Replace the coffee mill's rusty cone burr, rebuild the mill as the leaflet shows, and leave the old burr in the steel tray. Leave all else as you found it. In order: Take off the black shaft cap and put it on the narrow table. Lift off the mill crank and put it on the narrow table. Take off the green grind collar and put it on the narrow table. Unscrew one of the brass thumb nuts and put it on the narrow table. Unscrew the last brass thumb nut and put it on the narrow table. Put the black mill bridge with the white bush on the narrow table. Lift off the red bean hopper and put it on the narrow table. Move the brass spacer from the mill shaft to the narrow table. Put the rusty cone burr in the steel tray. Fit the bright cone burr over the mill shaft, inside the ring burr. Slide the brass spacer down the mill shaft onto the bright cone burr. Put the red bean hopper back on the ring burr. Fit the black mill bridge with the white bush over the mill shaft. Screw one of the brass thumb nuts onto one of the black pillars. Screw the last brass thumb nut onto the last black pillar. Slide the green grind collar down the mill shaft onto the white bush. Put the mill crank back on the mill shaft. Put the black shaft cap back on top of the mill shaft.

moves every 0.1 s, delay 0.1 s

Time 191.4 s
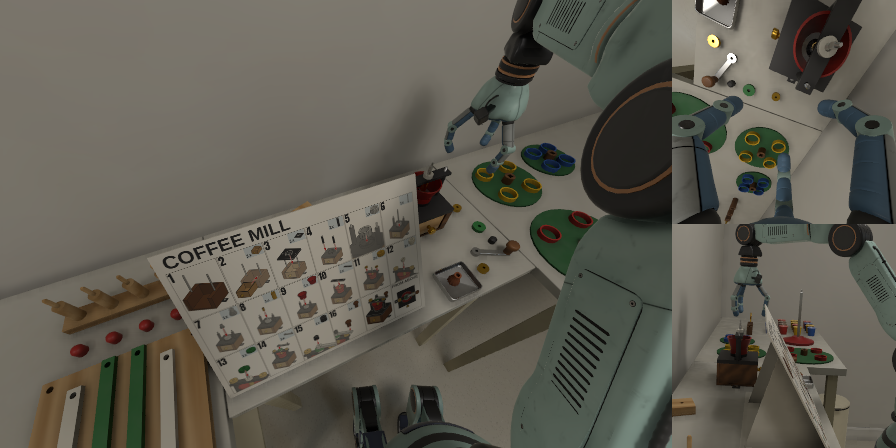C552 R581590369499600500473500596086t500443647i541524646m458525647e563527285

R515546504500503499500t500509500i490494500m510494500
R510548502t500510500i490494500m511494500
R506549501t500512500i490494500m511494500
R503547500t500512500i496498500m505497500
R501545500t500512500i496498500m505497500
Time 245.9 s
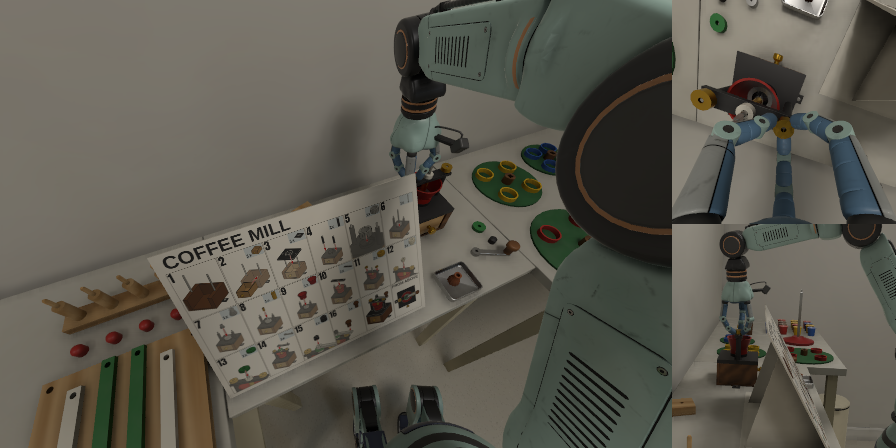C552 R543595357514599497402514510018t500482647i515508645m485508646e548519274

R500499500508554498500i485493493
R500500500508555498500
R500500500508555498500
R500500500508554498500
R500500500508554498500i487492493m515490491
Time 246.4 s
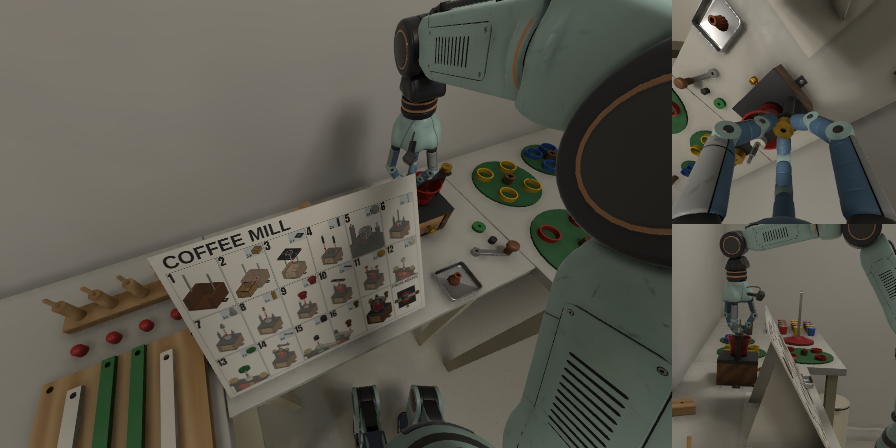C552 R542595357514599497450510586018t500483647i514508645m484509646e548519274

R501500500508553498500
R501500500508554498500
R501500500508554498500
R500500500508554499500
R500500500508554499500
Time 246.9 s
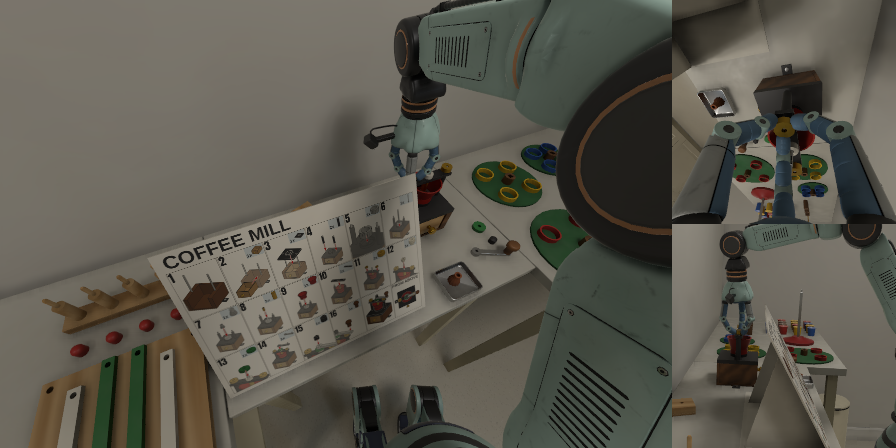C552 R543595357514599497547495588018t500483647i514509645m484508646e548519274

R501500500507555498500m516491490
R501500500507554498500
R500500500508553498500
R501500500508554498500
R501500500507554498500
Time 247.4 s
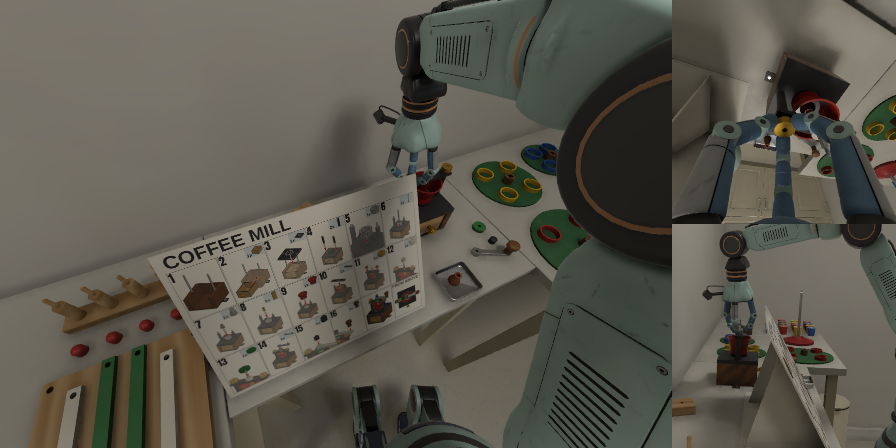C552 R542595357514599498599486494018t500484646i515509646m485508646e548519274

R501500500507554498500i485491492m516492491
R501500500508554498500
R501500500508554497500
R501500500507550498500
R501500500504532499500
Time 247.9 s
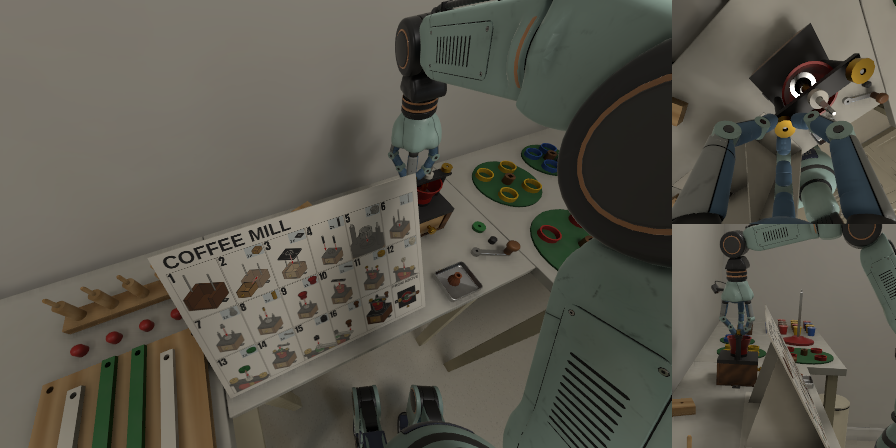C552 R542595357514599498556490418018t500484646i516509647m486508646e548519274

hold
hold
R501500499500500499500i483490491m515492492
hold
hold
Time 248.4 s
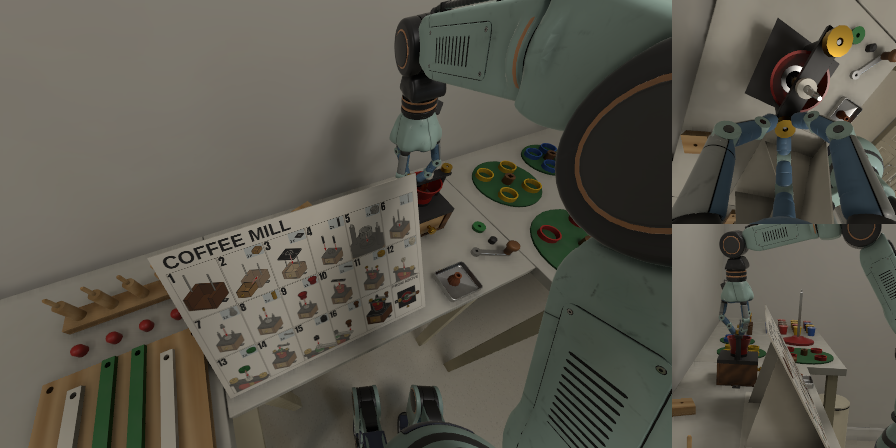C552 R542595357514599498539492408018t500484646i516509647m486508646e548519274

R501499499500498500500t500510495i487493493m511494494
R501499499499495500500t500503499i496498498m504498499
R501498500497484500500t500499500i501501500m499501500
R501498500496471501500t500497500i503502500m498502500
R501498500494458501500t500497500i504502500m498503500
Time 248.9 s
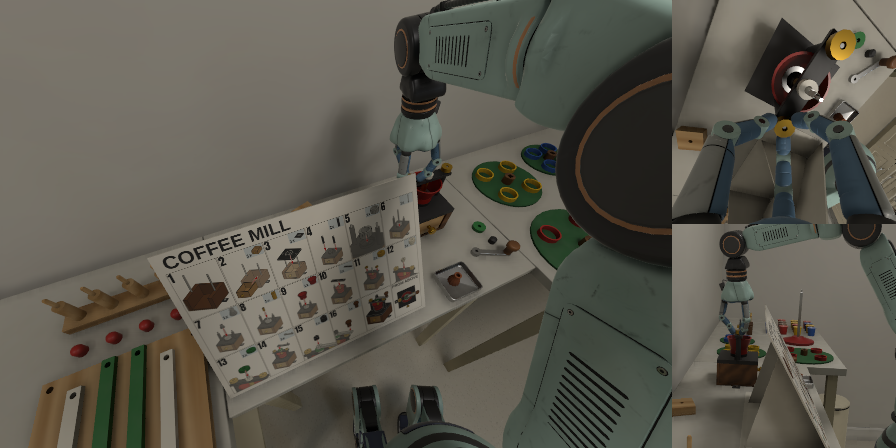C552 R543595357514599498559490420023t500481647i517510647m483509646e548519274

R501499499493449501500
R500500500492444502500m499501500
R499500500492444502500m500500499
R500500500492443501500
R500500500492444501500t500499499m499500500
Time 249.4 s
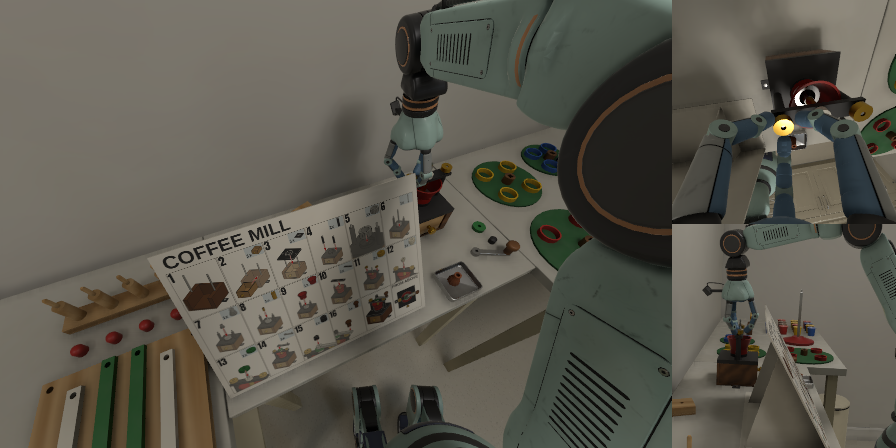C552 R543594357514599498599486500027t500479647i520511647m482511646e548519274

R500500500491444502500i499500500
R500500500491444502500t500499500
R500500500492444502500m499501501
R500500500492444502500
R500500500492444502500
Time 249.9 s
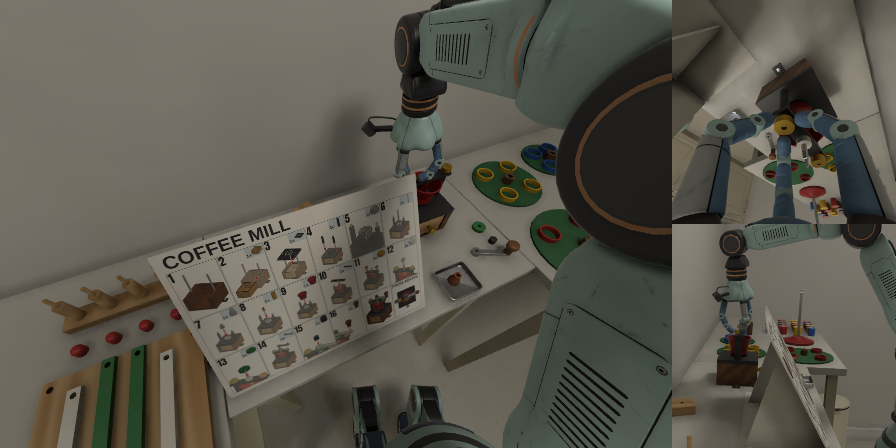C552 R543594357514599497548496588028t500478647i519511647m481511646e548519274

R500500500492444502500
R500500500492443501500
R500500500492443501500
R500500500492443502500
R500500500492444502500
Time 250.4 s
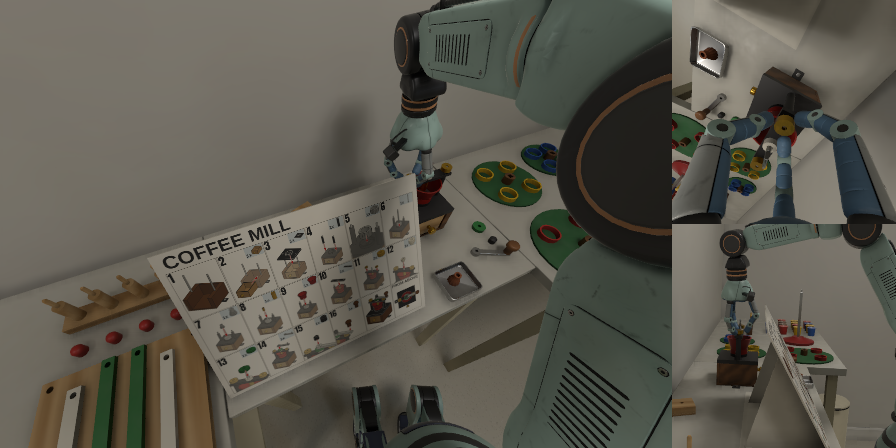C552 R543594357514599498438511577029t500478647i519511647m481511647e548519274

R500500500492444501500
R500500500492444501500
R500500500492444502500
R500500500492444502500
R500500500492444501500
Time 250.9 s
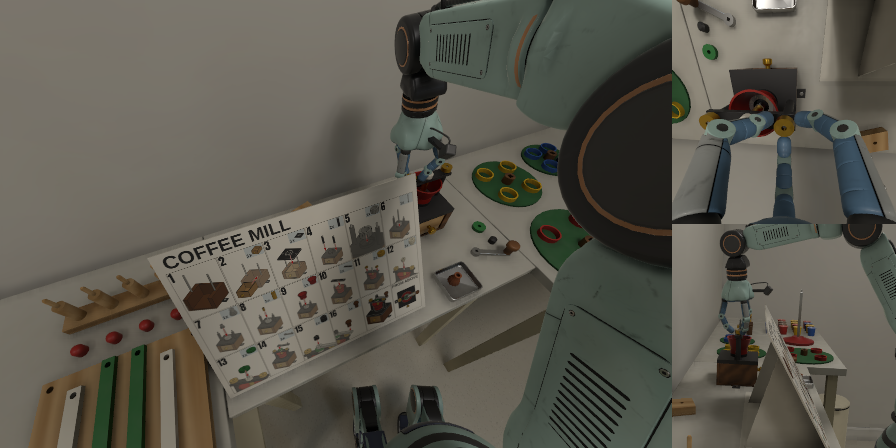C552 R543594357514599498403513481029t500478647i519511647m481511647e548519274

R500500500492444501500
R500500500492444502500
R500501500492443502500
R500502500492444501500
R500502500492448501500
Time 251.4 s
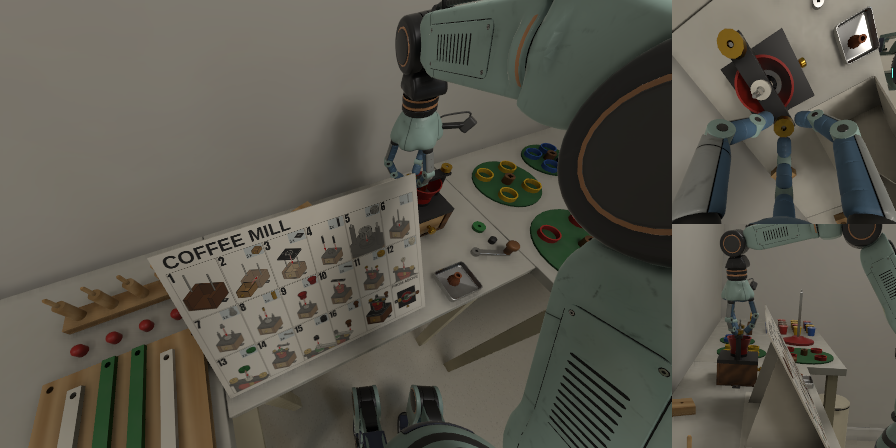C552 R543595357514599498460504409029t500478647i519511647m481511647e548519274

R500502500495467501500
R500501500499488501500
hold
R500499500500500500500
hold
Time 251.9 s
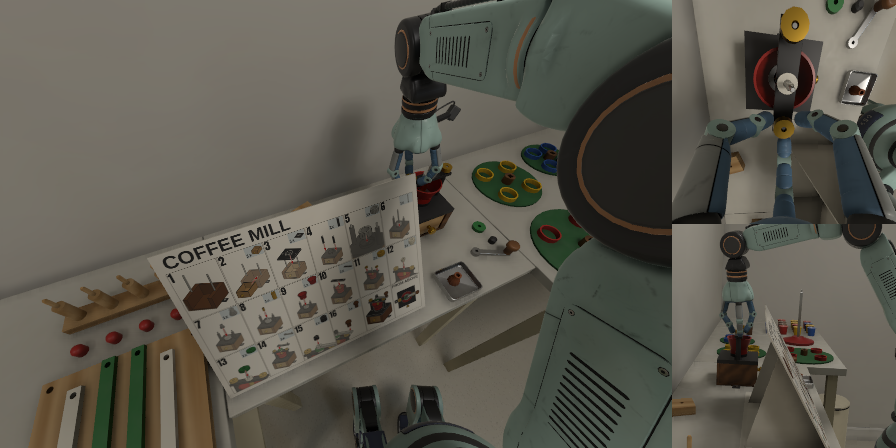C552 R543595357514599498499498400029t500478647i519511647m481511647e548519274

hold
R500500500500501500500t500505500i495497500m504497500
R500500500500502500500
R500500500500502500500t500505500i495497500m504497500
R500500500501502500500t500501500i498499499m502499500
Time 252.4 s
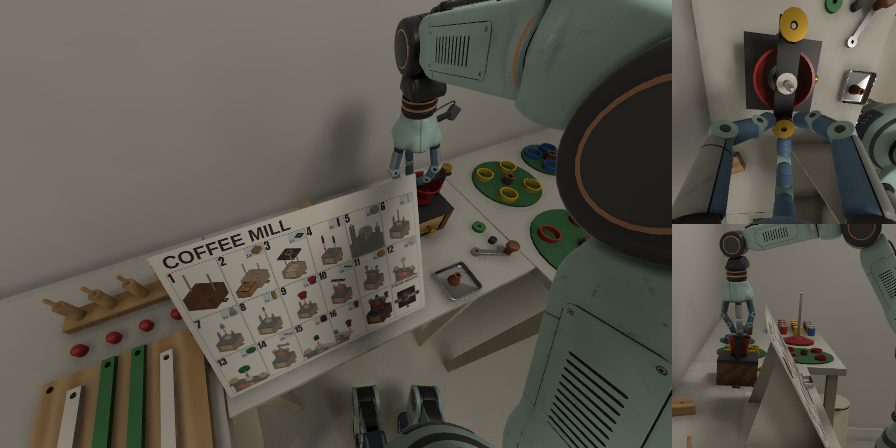C552 R543595357514599497497498400022t500482647i516510648m483510647e548519274

R500501500501505500500t500505498i493495496m507496497
R500501500501512499500t500510495i487492492m513493493
R500500500504528499500t500514493i482490490m517490490
R500500500507543499500m515490491
R500500500507551498500
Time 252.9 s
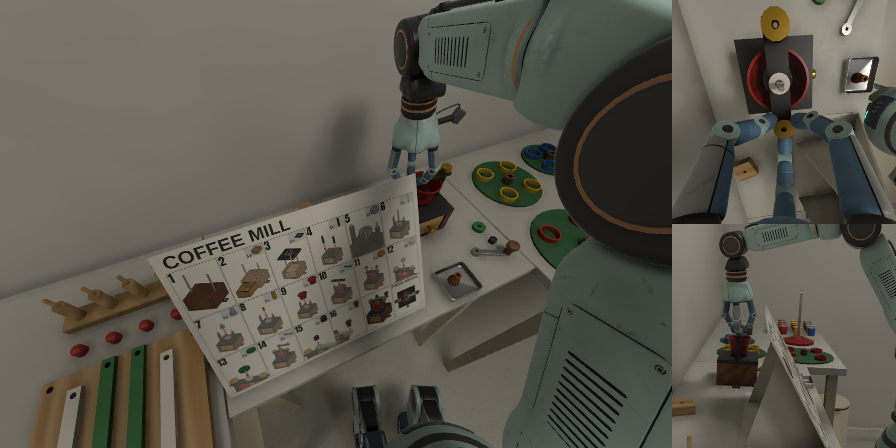C552 R543595357514599498466503406018t500483646i515508646m486510646e548519274

R500499500507554498500m514489492
R500499500508554498500i484491491
R501500500508554498500
R501500500508554498500
R501499500508554498500
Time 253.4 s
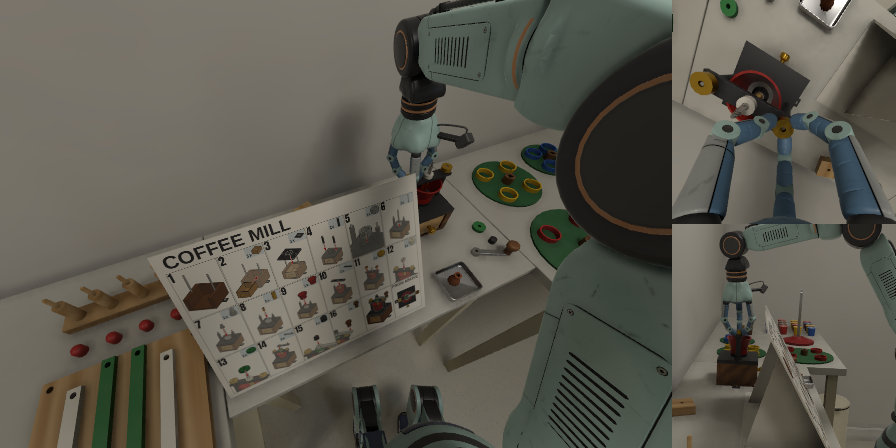C552 R543595357514599497402514490018t500482647i514508646m485509646e548519274

R501499500508554498500
R501499500508554498500i485492492m514488491
R501500500508554498500
R501500500508554498500
R501499500508554498500i487491493
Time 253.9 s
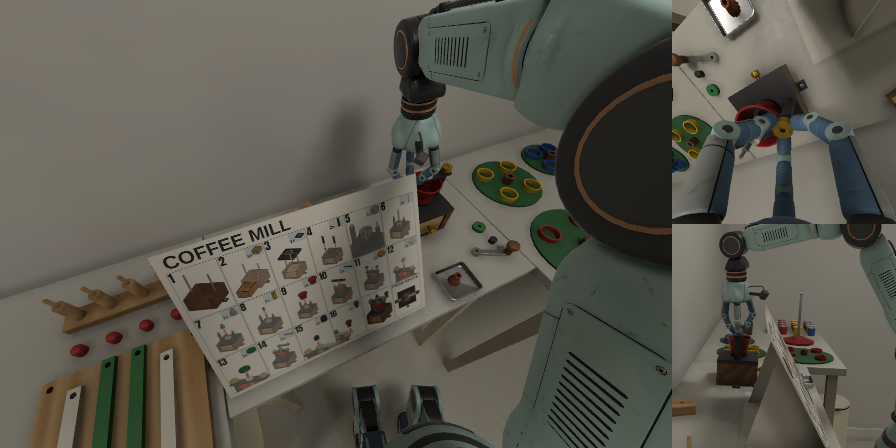C552 R542595357514599497433512574018t500483647i513509645m485509646e548519274

R501499500508554498500
R501499500508554498500
R501500499508554498500
R501500499508554498500
R501500499507553498500
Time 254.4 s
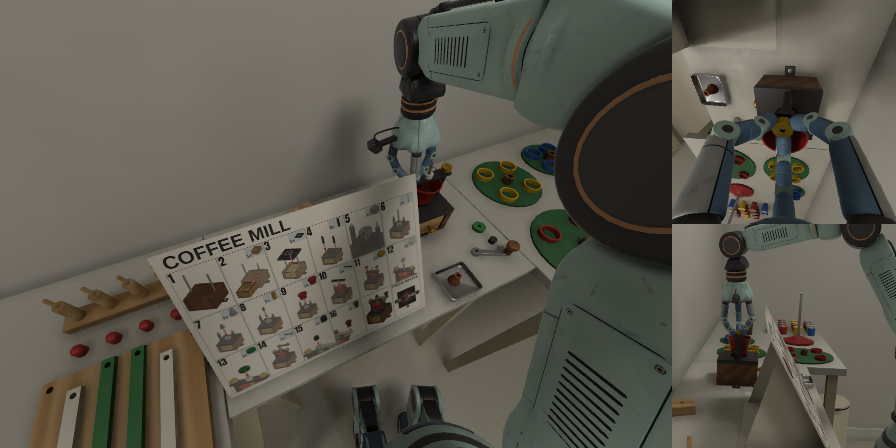C552 R542595357514599498528498596018t500483646i513509646m485509647e548519274

R501500499507554498500
R501500499508554498500
R501500499508554498500
R500500499508553498500
R500500499507553498500
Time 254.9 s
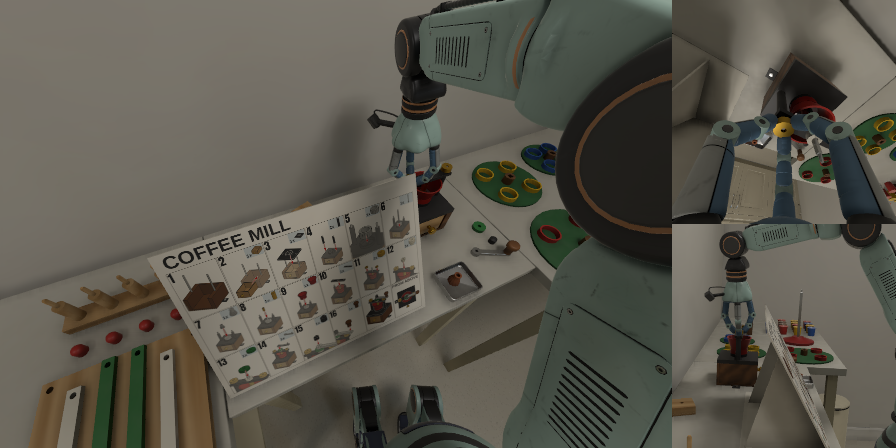C552 R543595357514599498598487515018t500483646i514509646m485509647e548519274

R500500499507554498500i487489492m515487490
R500500499508555498500
R500500499508554498500
R500500500507554498500
R500500500507550498500
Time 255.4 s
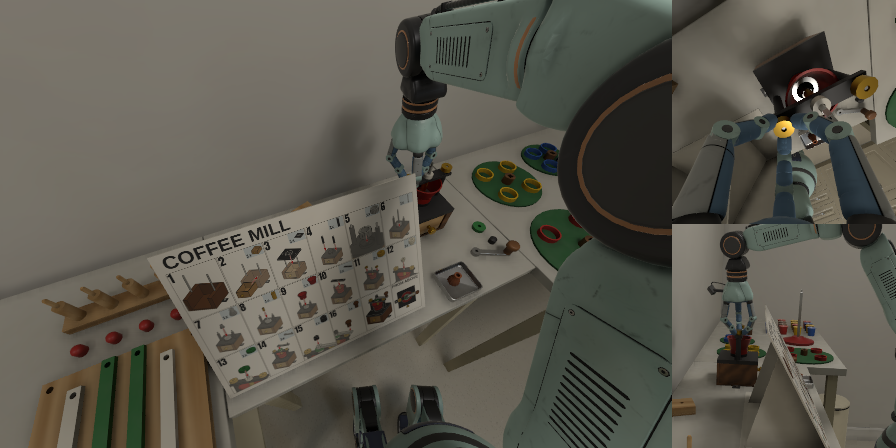C552 R543595357514599498571488430018t500483646i515508647m486509646e548519274

R500500500505532498500
hold
hold
Ri485490492m513487491
Rt500510496i488493494m510491494
R500499500499499500500t500503499i496497498m503497498
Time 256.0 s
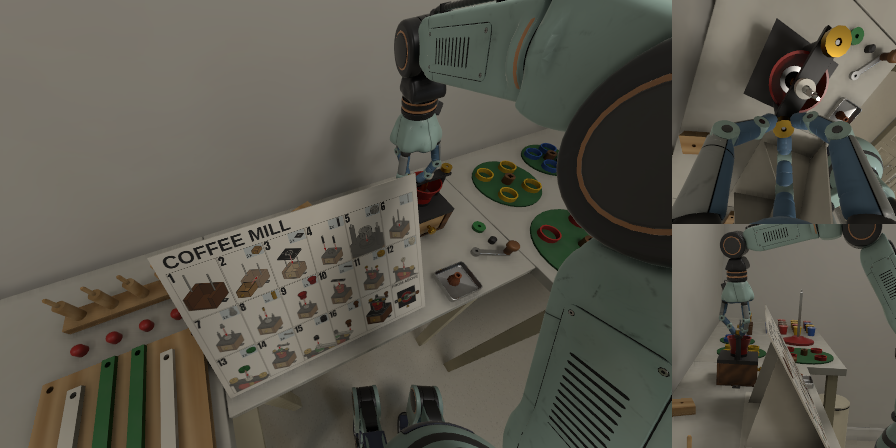C552 R543595357514599498539492408018t500483646i515508647m486509646e548519274

R500499500499496500500t500499500i501500500m499500500
R500498500498485500500t500497500i503501500m497501500
R500498500496472501500t500496500i503501500m497502500
R500498500494458501500i502501499
R500499500493449501500t500499500i502501500
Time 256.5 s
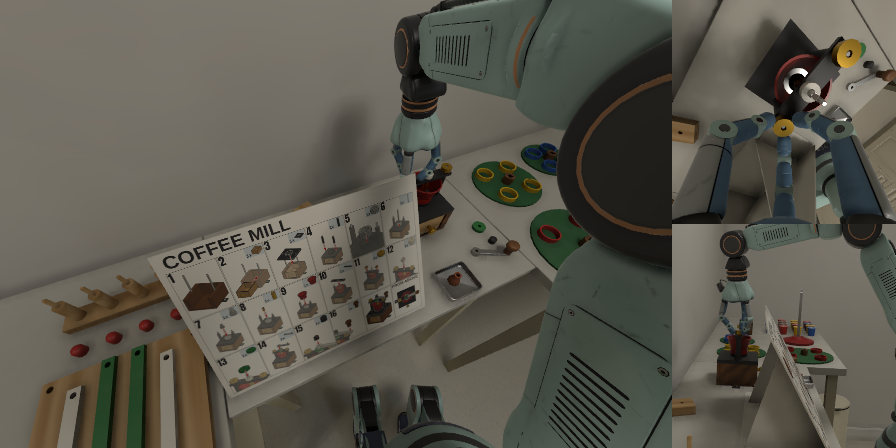C552 R543594357514599498573488432026t500478647i518510647m482511646e548519274

R500500500492445502500i502501500
R500501500491444502500i501501500m499500500
R500500500492444502500t500499500
R500500500492444502500m499500500
R500500500492443502500
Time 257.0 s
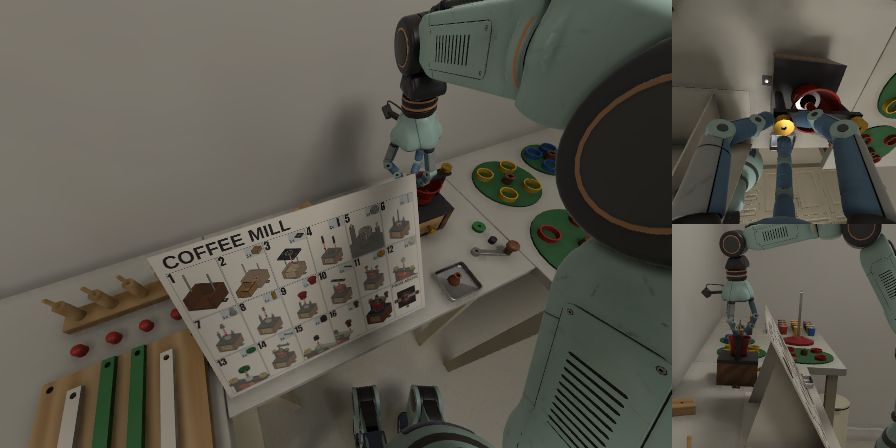C552 R543594357514599498597487521028t500478647i520511647m481511646e548519274

R500500500492444501500
R500500500492444501500
R500500500492443502500
R500500500492444502500
R500500500492444501500
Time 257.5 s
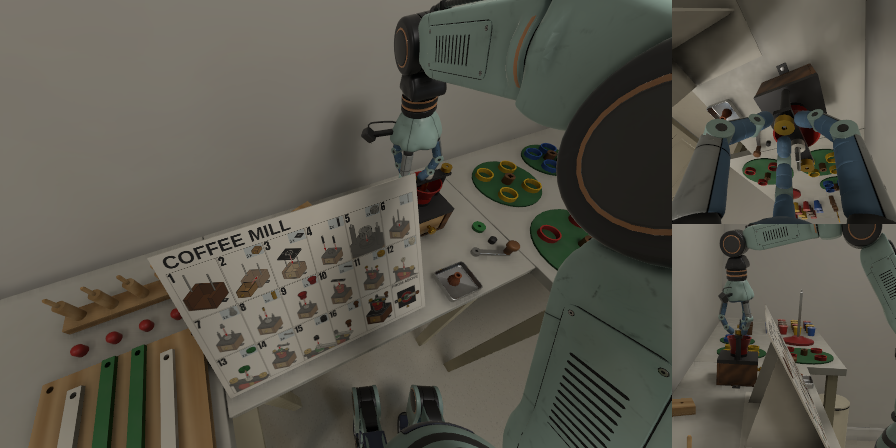C552 R543594357514599498528498596029t500477647i520511647m481511646e548519274

R500500500491444501500
R500500500491444502500
R500500500492444502500
R500500500492444502500
R500500500492444502500
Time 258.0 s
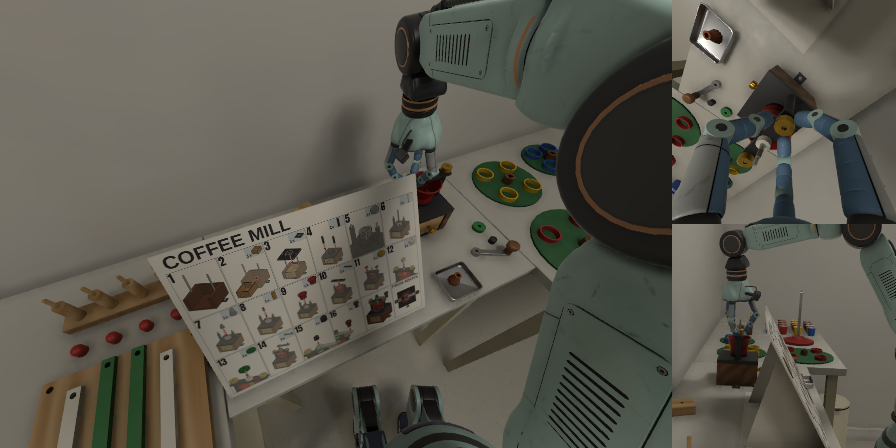C552 R543594357514599497423513562029t500477647i520511647m481511646e548519274

R500500500492443501500
R500500500492444501500
R500500500492444502500
R500500500492444502500
R500500500492444502500
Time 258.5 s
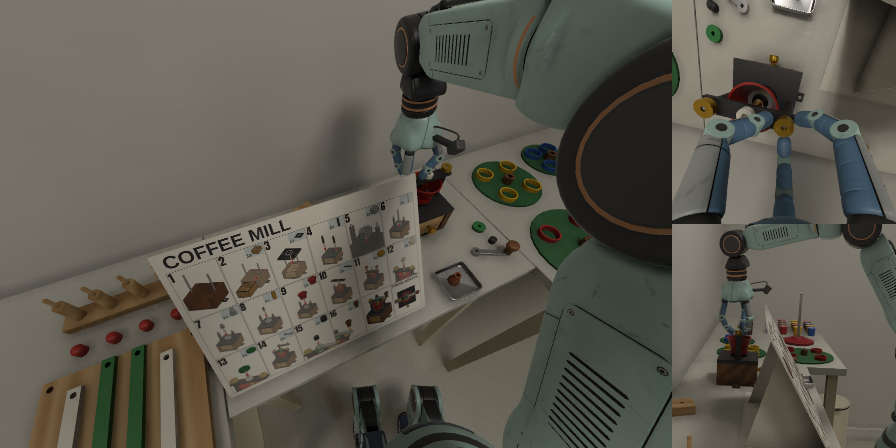C552 R543594357514599497405513470029t500477647i520511647m481511646e548519274

R500500500492444501500
R500500500492444501500
R500502500492444502500
R500503500493448502500
R500502500495467501500
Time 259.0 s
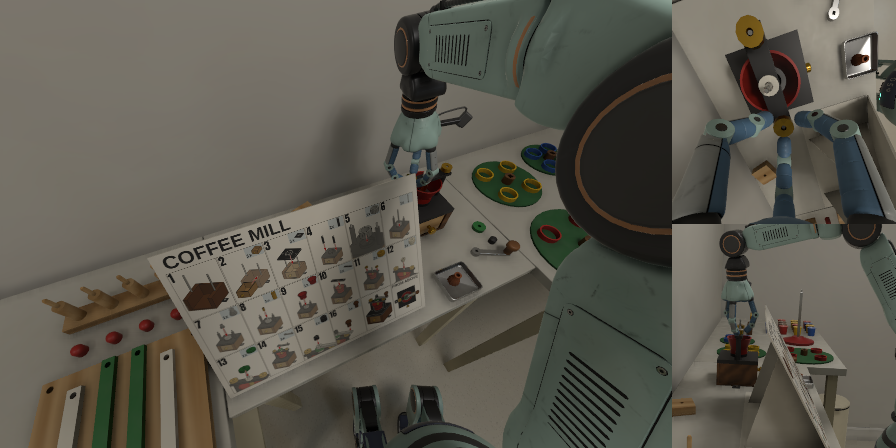C552 R543595357514599497488499401029t500477647i520511647m481511646e548519274

R500500500498488500500
hold
hold
R500500500501501500500t500505500i495497500m504498500
R500500500501502500500
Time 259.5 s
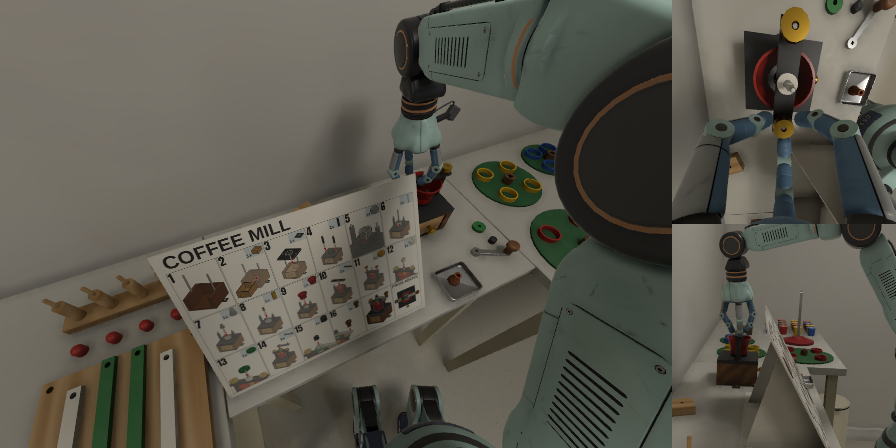C552 R543595357514599497499497400029t500477647i519511647m481511646e548519274

R500500500500502500500t500505500i495497500m504497500
R500500500500502500500t500501500i495497500m504497500
R500500500501505500500t500503499i495497498m503498499
R500500500502512500500t500508496i489494494m509494495
R500501500504528499500t500513494i484491490m515491491
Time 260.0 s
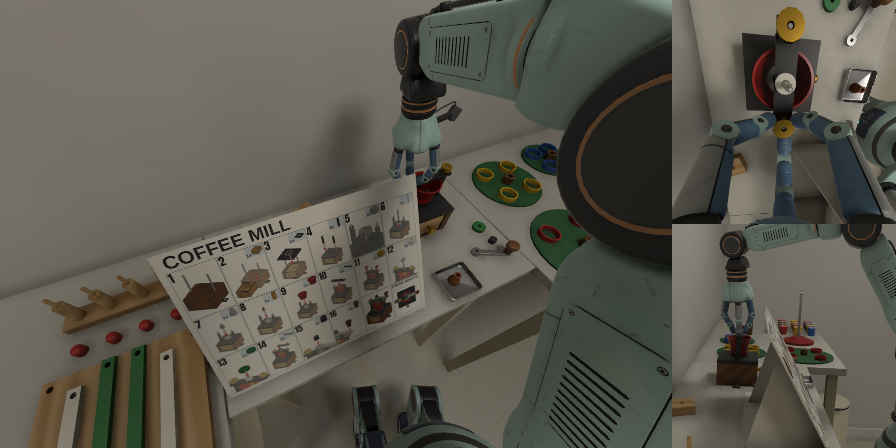C552 R543595357514599498491499400021t500481647i515508648m484509647e548519274

R500500500506544499500t500514493i483492489m516490490
R499500500507551499500t500513494i483493490m515490491
R500500501508553498500
R500499501508554498500
R500499500508554498500
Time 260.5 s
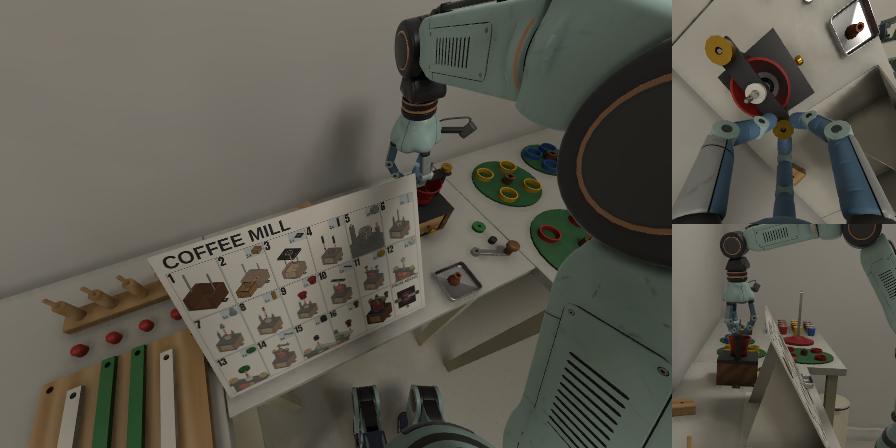C552 R543595357514599498414511451018t500482646i515507646m486510646e548519274

R500499500508554498500
R500499501508554498500
R500499501508555499500i483495492m514489491
R501499501508554499500
R501499500507553498500
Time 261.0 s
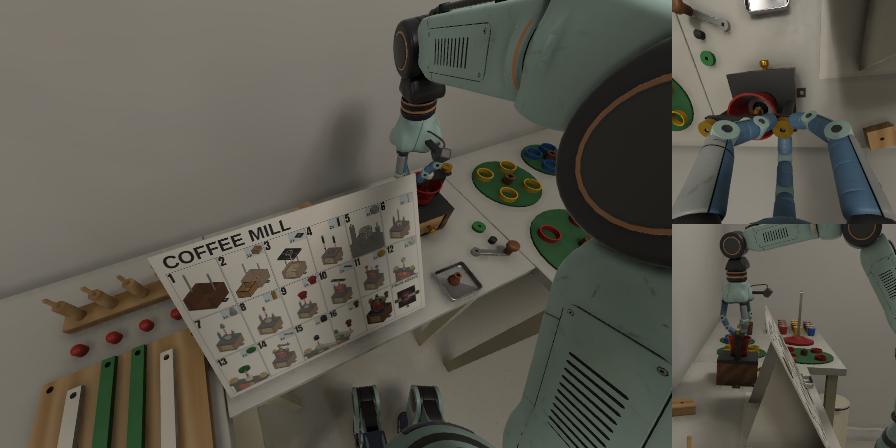C552 R542595357514599498414513550018t500482646i515506646m485510646e548519274

R501499500507554498500
R501499501508554498500i483496492m514488491
R501499500508554498500
R501499500508554498500
R502500500508554498500i485495493m516488490
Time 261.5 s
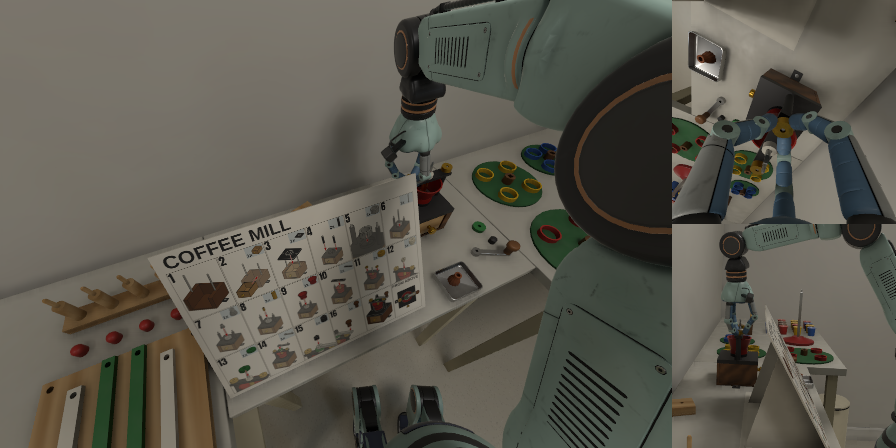C552 R542595357514599497498503600018t500483646i513508645m484509647e548519274

R502499500508554498500
R502499500507554498500
R502500499507554498500
R502500499508554498500
R501499499508554498500
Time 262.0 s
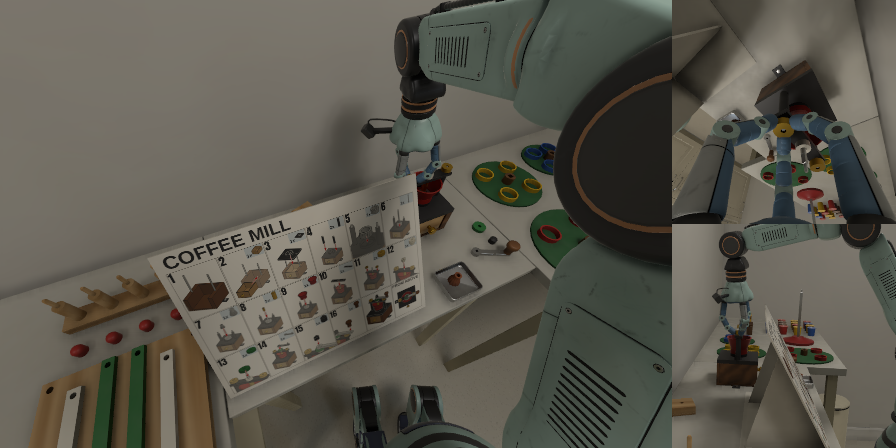C552 R542595357514599498584490554018t500484646i514508646m484509647e548519274

R501499499507554498500
R501500499507554498500
R501500498507554498500t500511495i484494492m517488489
R501499498508554498500
R501500498508554498500
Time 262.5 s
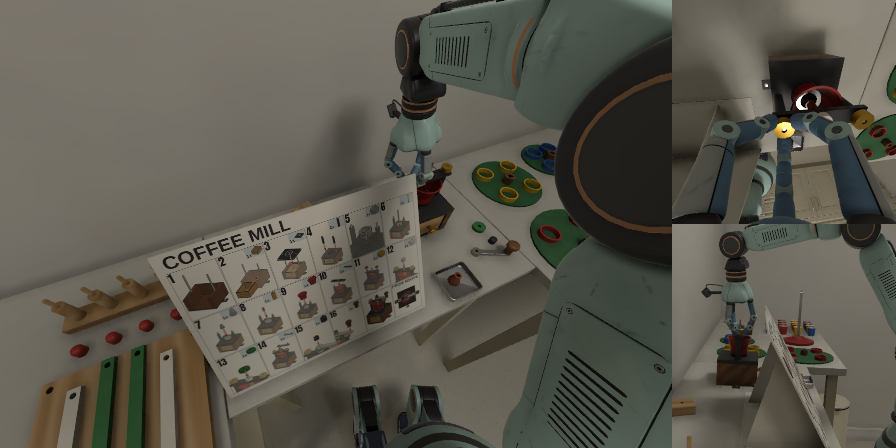C552 R543595357514599497593486465018t500484646i514508646m485510647e548519274

R500500498507554498500
R500499499506550498500i482495491
R500500499504532498500
hold
R500499499500502500500
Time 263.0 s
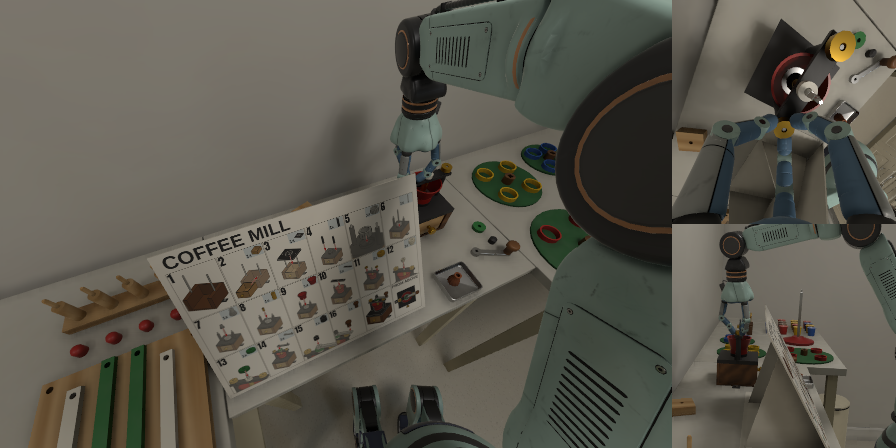C552 R543595357514599498540492409018t500483646i515508647m485509646e548519274

hold
hold
R499499499500498500500t500508496i487496493m512491493
R499499499499495500500t500503499i495499498m504497498
R499498499498485500500t500499500i501501500m499501500
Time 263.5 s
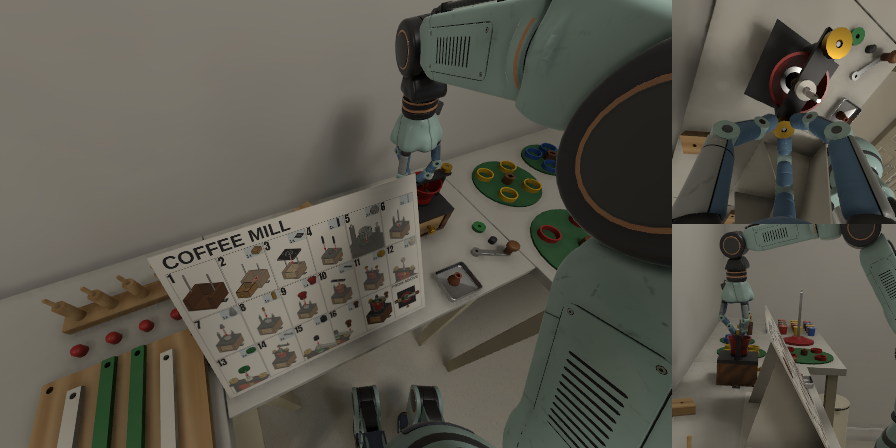C552 R543595357514599498541492409018t500483646i515508647m485509646e548519274

R499497499496472500500t500497500i503502500m498502500
R499498499494458501500t500497500i503502500m497502500
R500499500492448501500
R501500500492445502500m499501500
R500500500492443502500t500499500i502501500
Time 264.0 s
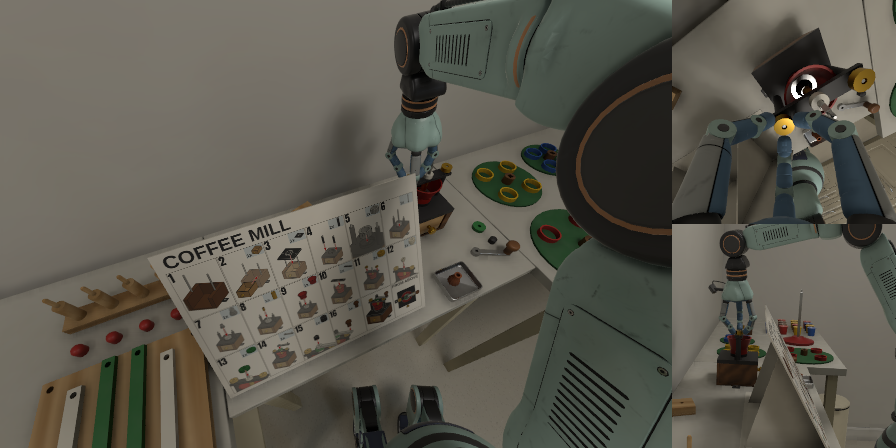C552 R542594357514599497590486458026t500479646i518511647m481512646e548519274

R500500500492443502500t500499500m499500500
R500500500492444501500t500499500
R500500500492443501500t500499500
R500500500492443502500
R500500500491444502500
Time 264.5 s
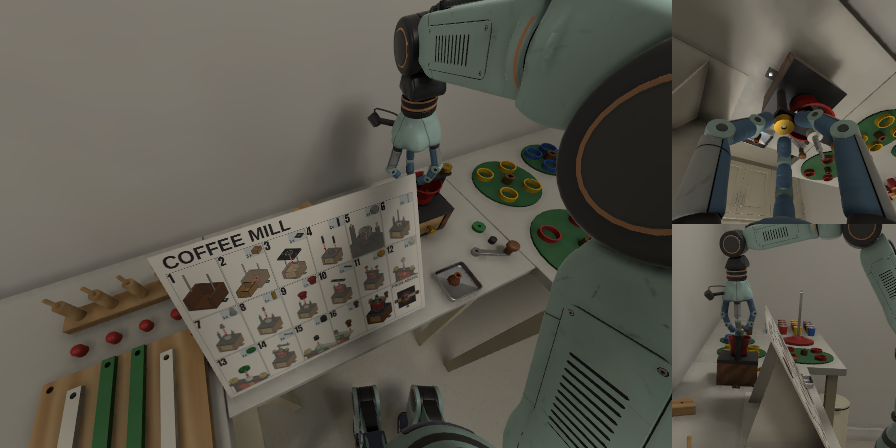C552 R542594357514599498572491569029t500478646i520511647m480512646e548519274

R501500500491444502500
R500500500492444502500
R500500500492443502500
R500500500492443501500
R500500500492444501500
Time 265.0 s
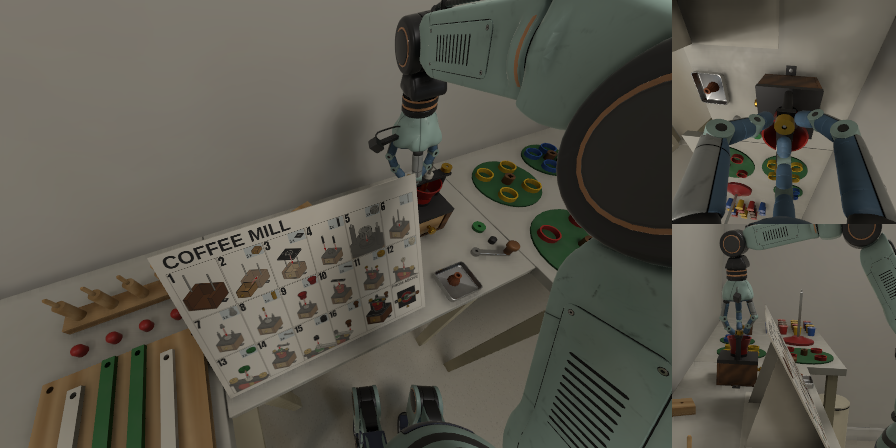C552 R543594357514599497475506597029t500478646i520511647m480512646e548519274

R500500500492443502500
R500500500492443502500
R500500500492444501500
R500500500492444501500
R500500500492444502500
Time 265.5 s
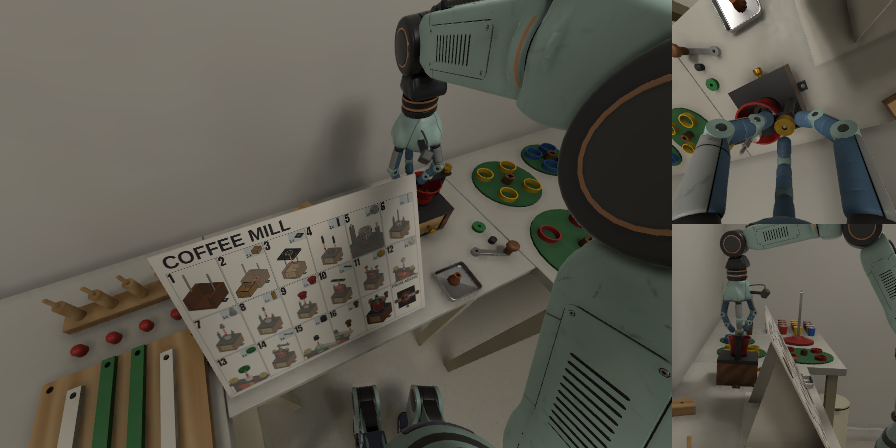C552 R543594357515599498404515522029t500478646i520511647m480512646e548519274

R500500500492444502500
R500502500492444501500
R500503500492447501500
R500502500495467501500
hold
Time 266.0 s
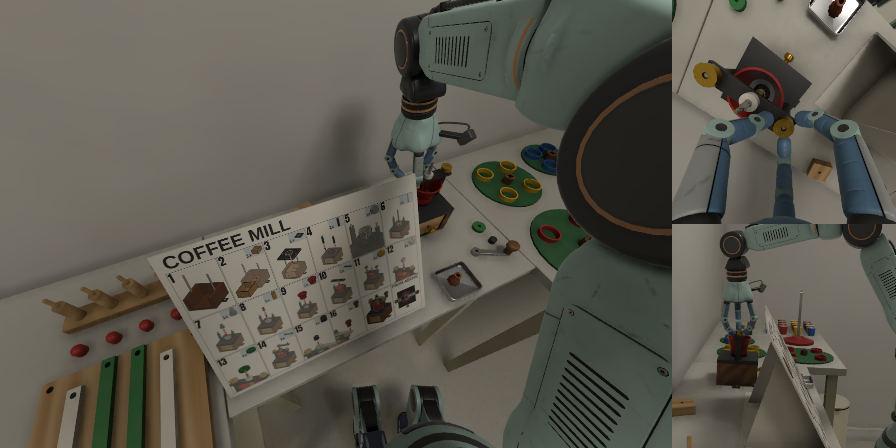C552 R543595357514599497422510438029t500478646i520511647m480512646e548519274

R500500500500498500500
hold
hold
R500500500500501500500t500504500i495497499m504498500
R500500500500502500500
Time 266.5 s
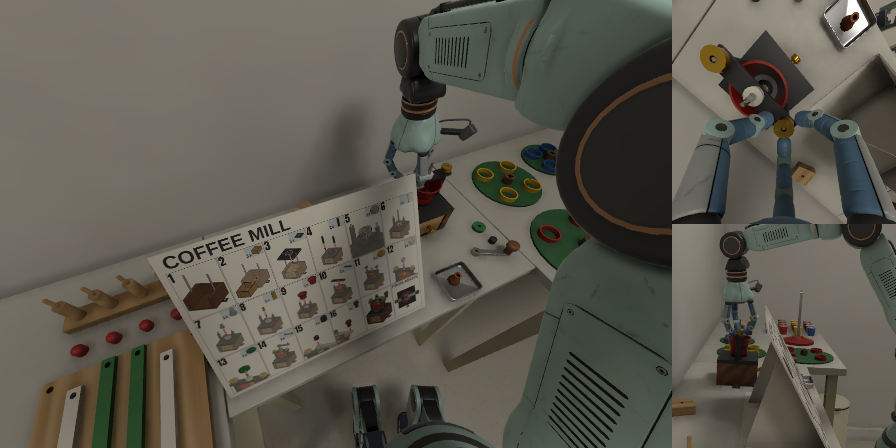C552 R543595357514599497425509435028t500478646i519511647m481511646e548519274

R500500500500502500500t500504500i495497500m504497500
R500500500500502500500t500499500i496498500m499500500
R500500500501505500500t500503499i497498498m504497498
R500500500502512500500t500508497i491495495m511493495
R500500500504528499500t500510496i489494494m513492494
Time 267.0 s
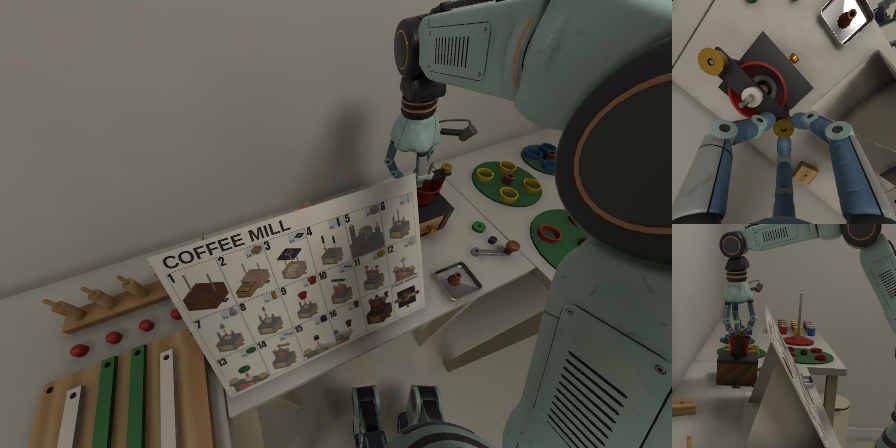C552 R543595357514599497418510443021t500481646i515508646m483510647e548519274

R500500500506544498500m511492494
R500500500507551498500t500509496i488494494
R500500500508553498500t500510495i487494493m511492494
R500499500508554498500t500512494i485493492m513492493
R500499500508554499500m513491492
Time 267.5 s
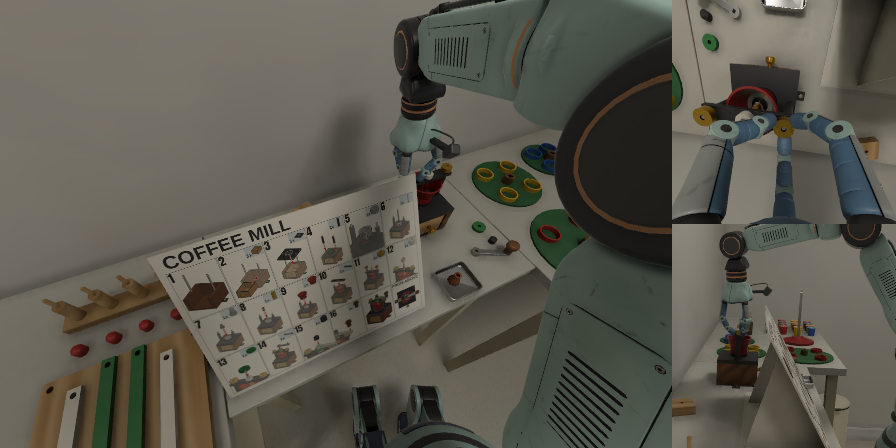C552 R543595357515599497404515522019t500482646i515507646m485509646e548519274

R500500500508553499500
R500499500508553498500
R500499501508554498500
R501499501508554498500
R501499500508554498500
